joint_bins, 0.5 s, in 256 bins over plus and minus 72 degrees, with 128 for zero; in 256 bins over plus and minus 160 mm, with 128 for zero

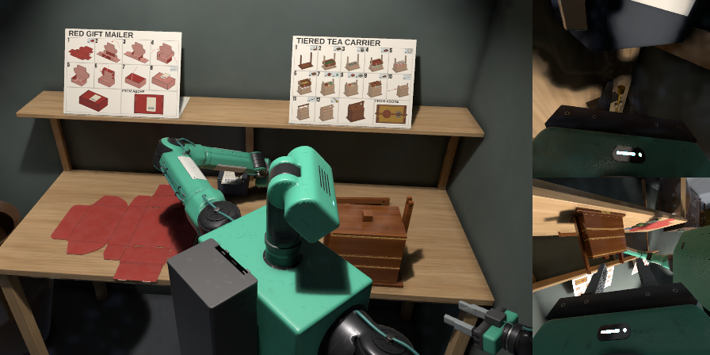R joints 77 84 -90 123 -21 49 -90, 426 -229 987, 0 96 -28, -100 -1 -2, 55. L joints 102 81 -126 87 -124 35 -20, 607 701 817, 58 30 -76, 55 54 64, 30. Torso joints 566. Base. Camera -415 -506 1868, 54 64 -55, 77 -64 1

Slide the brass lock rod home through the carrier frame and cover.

128 128 128 128 128 128 128 126 123 127 132 126 129 127 127 18 128 128 128 128
